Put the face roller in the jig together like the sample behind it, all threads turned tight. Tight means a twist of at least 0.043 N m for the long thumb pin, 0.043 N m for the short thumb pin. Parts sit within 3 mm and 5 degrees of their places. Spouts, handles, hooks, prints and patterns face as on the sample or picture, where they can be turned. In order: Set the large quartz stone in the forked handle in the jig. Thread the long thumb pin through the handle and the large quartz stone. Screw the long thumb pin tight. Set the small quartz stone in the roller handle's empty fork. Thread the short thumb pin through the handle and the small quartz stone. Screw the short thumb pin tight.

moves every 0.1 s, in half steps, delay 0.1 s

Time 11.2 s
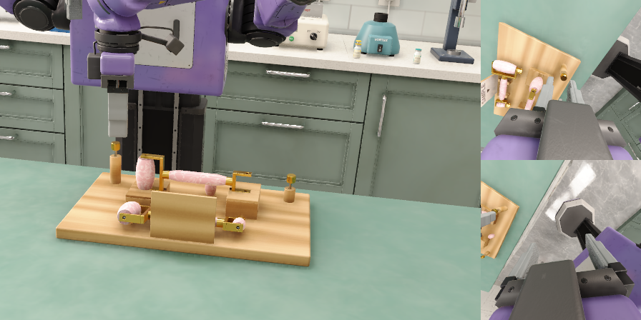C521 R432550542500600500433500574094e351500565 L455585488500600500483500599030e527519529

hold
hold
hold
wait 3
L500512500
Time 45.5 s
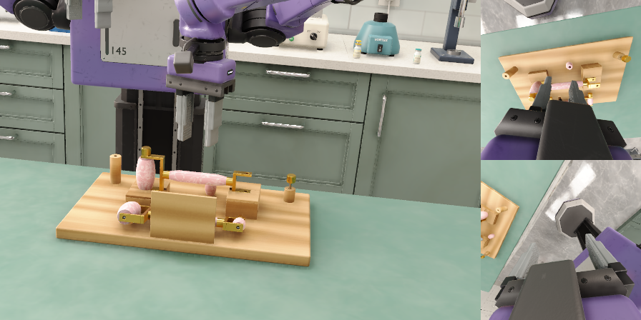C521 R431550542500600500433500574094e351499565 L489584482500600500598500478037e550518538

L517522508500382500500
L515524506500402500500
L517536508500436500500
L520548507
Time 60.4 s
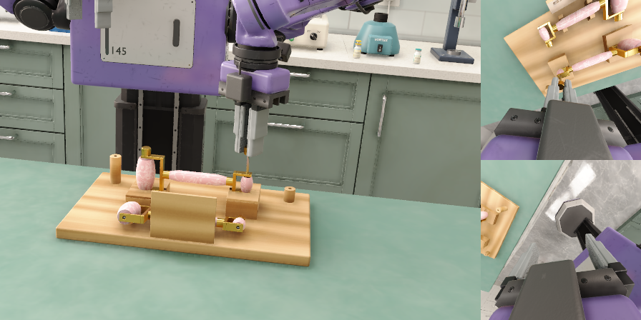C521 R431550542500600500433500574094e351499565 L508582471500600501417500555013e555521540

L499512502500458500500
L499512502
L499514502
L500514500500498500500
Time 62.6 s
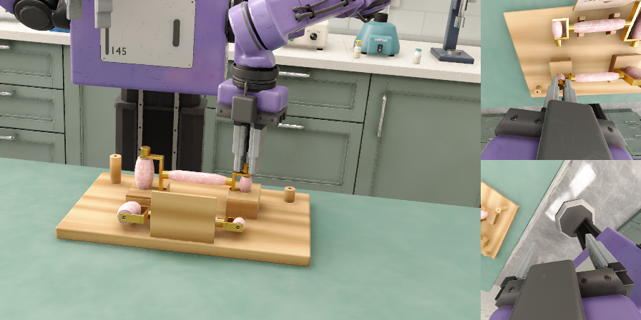C521 R431550542500600500433500574094e351499565 L508590471500600501406500534013e556525539

Le515538496
L500500500499502502500e514542495
L500500500500524500500e508530496
L500500500500556500500
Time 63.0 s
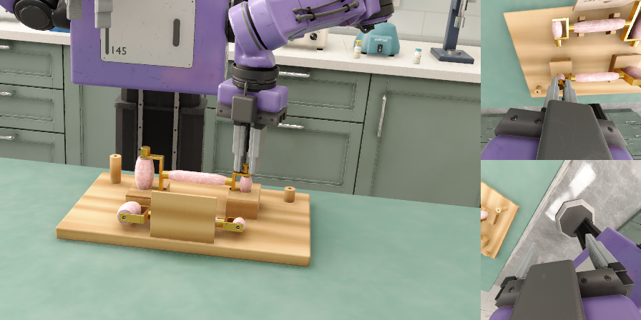C521 R431550542500600500433500574094e351500565 L508590471500600500406500535013e558531538

L500500500500594500500
L500500500500620500500
L500502500500636500500
L499502502500640500500
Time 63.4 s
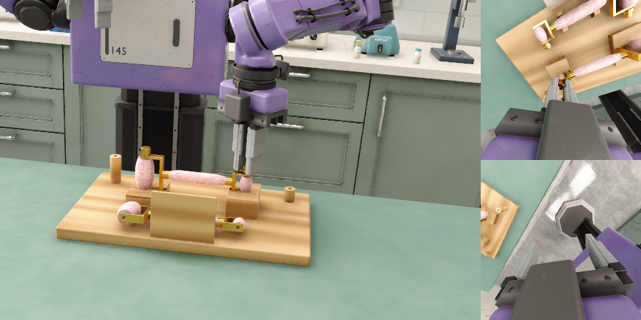C521 R431550542500600500433500574094e351499565 L508590471500600500438500578013e558531538

L499502502500642500500
L499502502500644500500
L499502502500644500500
L500502500502644501500
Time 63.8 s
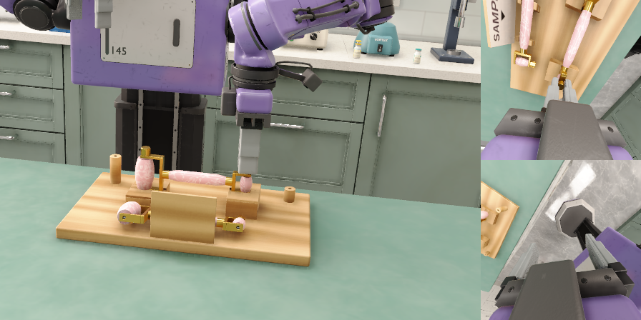C521 R431550542500600500433500574094e351499565 L508590471500600500516500599013e557529538

L500502500502644501500
L502502501502644501500
L502502501500644500500
L502502501500644500500
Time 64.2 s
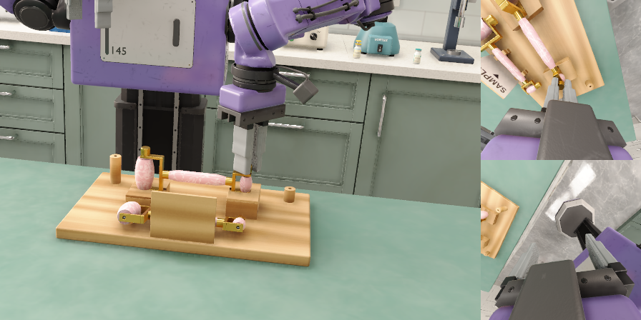C521 R431550542500600500433500574094e351499565 L508590471500600500585500553013e557527539

L502502501500644500500
L500500500500644500500
L500500500500644500500
L500500500501644498500
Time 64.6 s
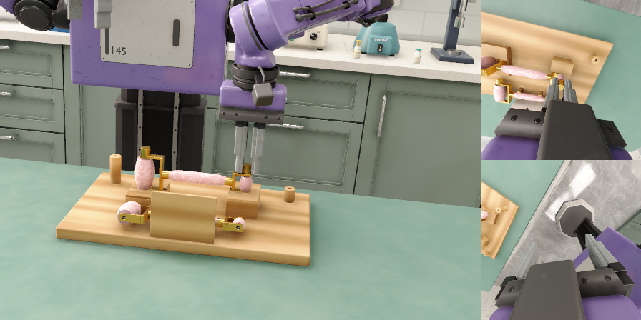C521 R431550542500600500433500574094e351499565 L508590471500600500596500472013e557526539

L500500500500644500500
L500500500500644500500
L500500500500644500500
L501500498500644500500
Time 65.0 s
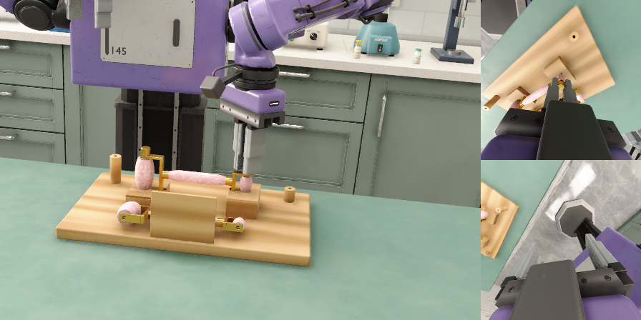C521 R431550542500600500433500574094e351499565 L508590471500600500543500410013e556525539

L501500498500644500500
L501500498500642500500
L500500500501642498500
L500500500501644498500
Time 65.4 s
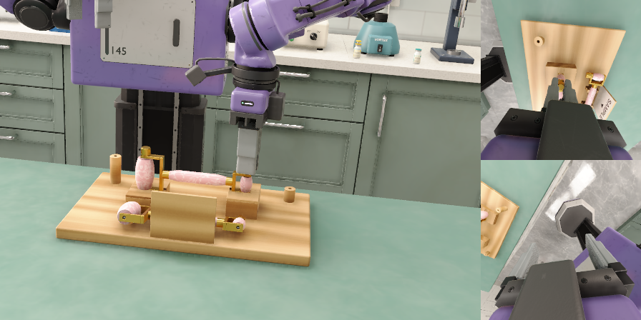C521 R431550542500600500433500574094e351499565 L508590471500600500461500408013e556524539

L500500500500644500500
L500500500500644500500
L500500500500628500500
L499500502498606499500
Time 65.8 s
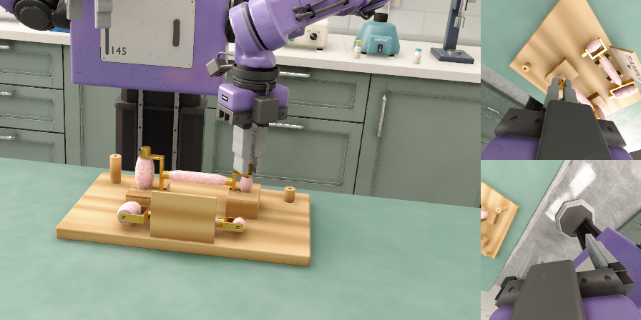C521 R431550542500600500433500574094e351499565 L508590471500600500405500467013e555523539

L498502503498570499500e499490504
hold
hold
L499502502
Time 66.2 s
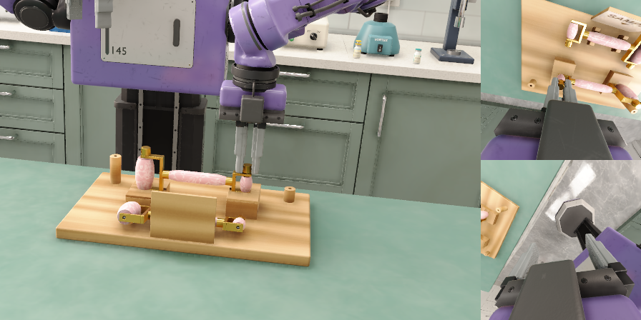C521 R432550542500600500433500574094e351499565 L508590471500600499400500506013e555522540

hold
hold
L499502502500500500510
L499502502500500500508
hold
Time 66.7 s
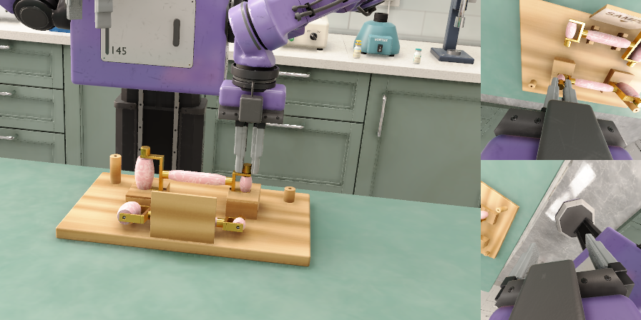C521 R431550542500600500433500574094e351499565 L508590471500600499400500507022e555522540

hold
L502498497503490500500
L502498497503462500500
L502498497502428501500
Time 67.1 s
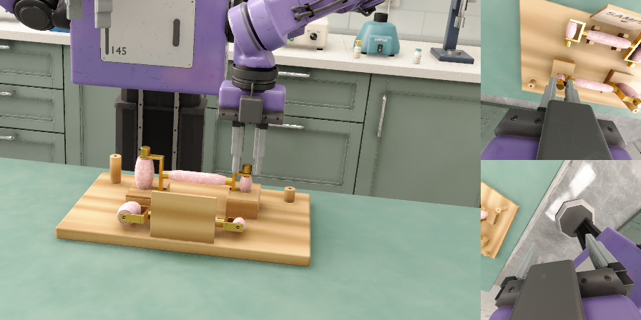C521 R431550542500600500433500574094e351499565 L508590471500600500400500500021e555522539

L500500500500394500500
L500498500500372500500
L500500500500362500500
L500498500500358500500
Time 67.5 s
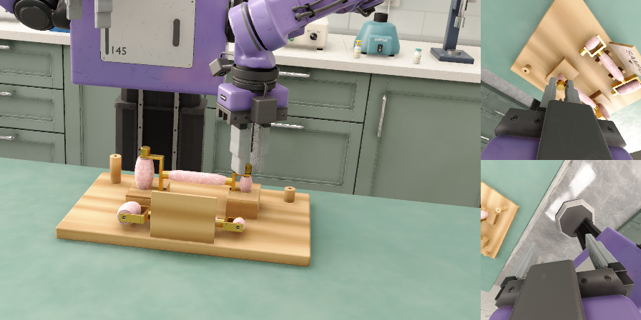C521 R431550542500600500433500574094e351499565 L508590471500600500422500438021e555522539

L500500500500356500500
L500498500498356499500
L500500500498356499500
L500498500498358499500
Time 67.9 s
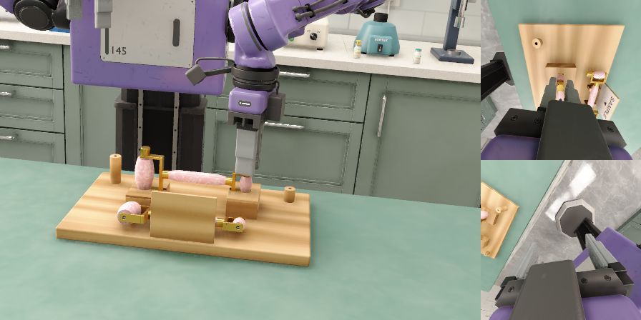C521 R431550542500600500433500574094e351499565 L508590471500600500495500400021e555522539

L500500500500358500500
L500500500499356502500
L500500500499356502500
L500500500500356500500
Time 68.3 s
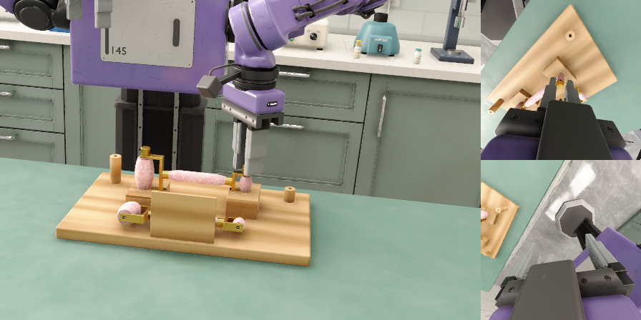C521 R431550542500600500433500574094e351499565 L508590471500600500571500429021e555523539

L500500500500358500500
L500500500500358500500
L500500500498356499500
L500500500500356500500
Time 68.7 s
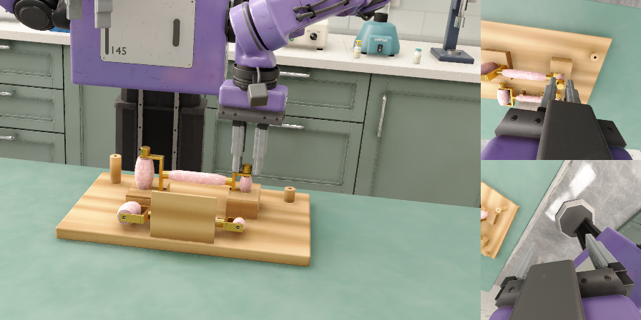C521 R431550542500600500433500574094e351499565 L508590471500600500600500505021e556524539

L499500502500356500500
L499500502500356500500
L500500500500356500500
L500500500500368500500
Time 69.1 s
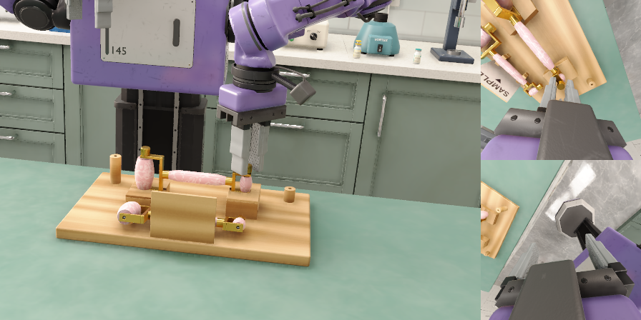C521 R431550542500600500433500574094e351499565 L508590471500600500562500578021e556524539

L502498501500394500500
L500498500500428500487
L500500500500462500500
hold
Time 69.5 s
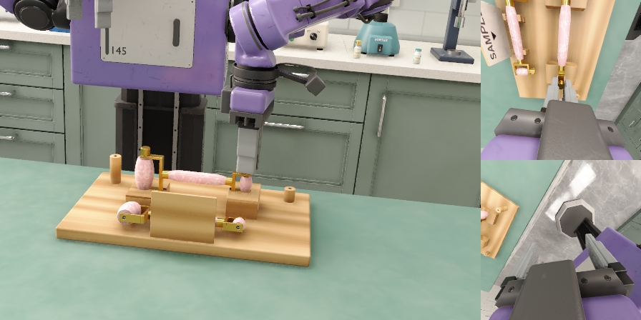C521 R431550542500600500433500574094e351499565 L508590471500600500517500599013e556525539

hold
L500500500500510500495
L500500500500540500500
L500500500500574500500
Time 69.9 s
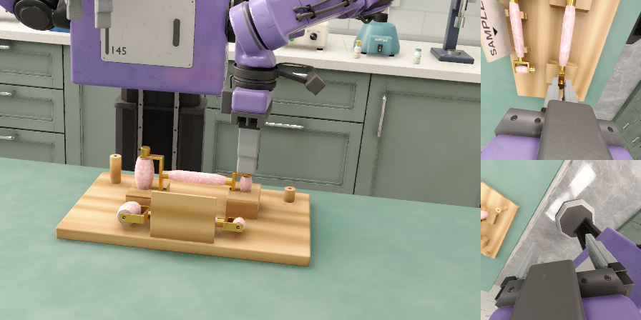C521 R431550542500600500433500574094e351499565 L508590471500600500522500598013e556525539

L500502500500608500500
L500502500500628500500
L500502500500638500500
L500502500501642498500
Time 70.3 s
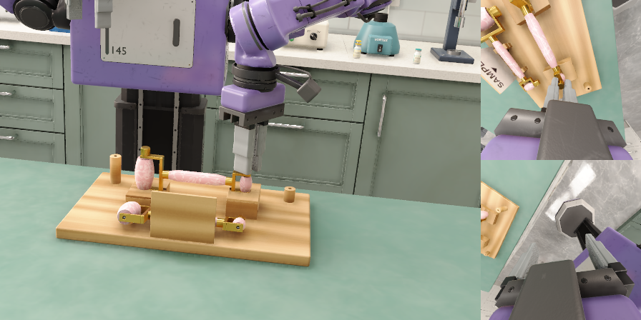C521 R431550542500600500433500574094e351499565 L508590471500600500579500562013e556524539

L500502500501642498500
L500502500500642500500
L502502501500642500500
L502502501500644500500
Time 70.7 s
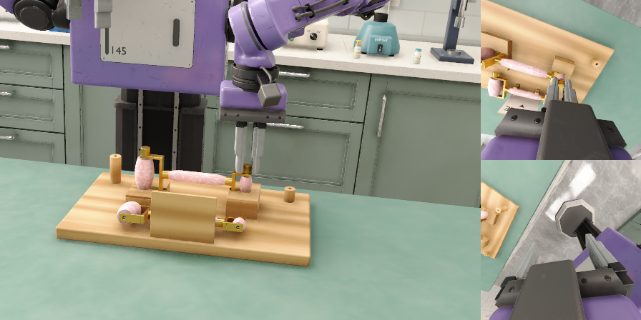C521 R431550542500600500433500574094e351499565 L508590471500600500596500473013e555523539

L502502501500644500500
L502502501500644500500
L502502501501642498500
L502502501501642498500
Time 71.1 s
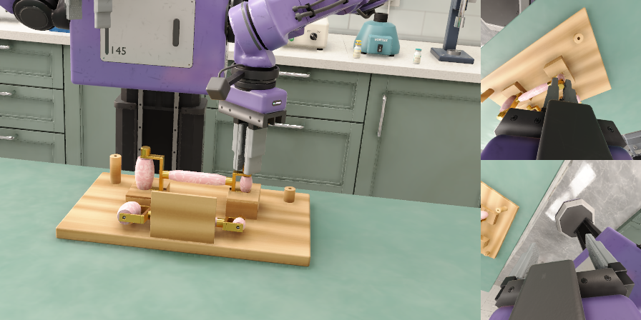C521 R431550542500600500433500574094e351499565 L508590471500600500553500415013e555523539

L500502500501642498500
L500502500502644501500
L501502498500644500500
L501502498500644500500
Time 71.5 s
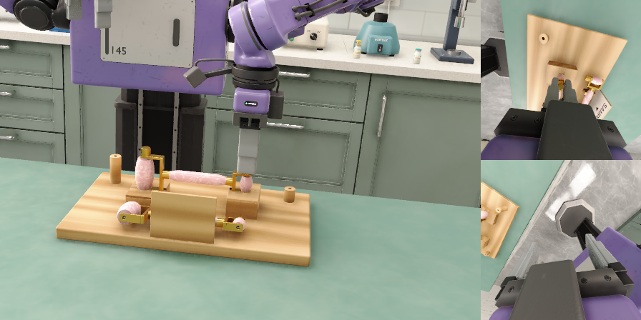C521 R431550542500600500433500574094e351499565 L508590471500600500473500404013e555522539

L501502498500642500500
L501502498500642500500
L501502498500642500500
L501502498500636500500
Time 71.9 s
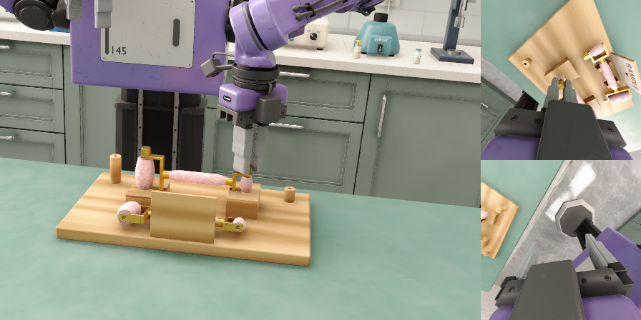C521 R431550542500600500433500574094e351499565 L508590471500600500410500456013e555522539

L500502500500612500500
L500502500500570500500e494492501
hold
hold
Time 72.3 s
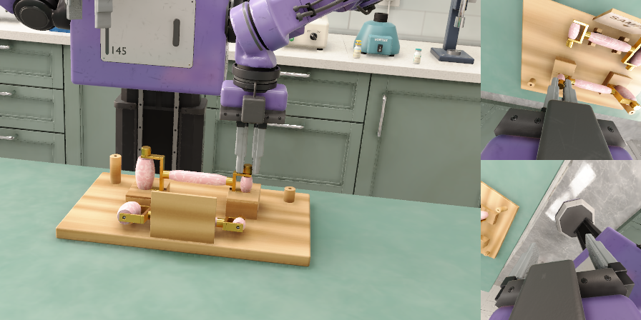C521 R431550542500600500433500574094e351500565 L508590471500600500400500505013e554521540

hold
hold
L500500500500498500510
L500500500500498500508
hold
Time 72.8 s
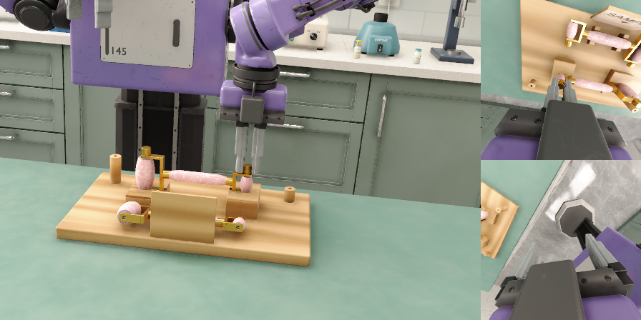C521 R431550542500600500433500574094e351500565 L508590471500600500400500505021e554521540

L500500500500500500500
L500500500500488500500
L500500500500460500500
L498500499498426499500
